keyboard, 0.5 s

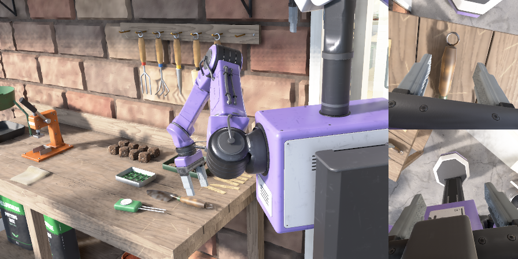R 335 175 1303, 0 100 0, 99 0 15, 94. L -35 687 1301, 20 97 -16, -60 0 -80, 66. Camera 770, -2 34 94, 100 7 0

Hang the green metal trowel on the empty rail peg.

L> a1 f49 w5 q1
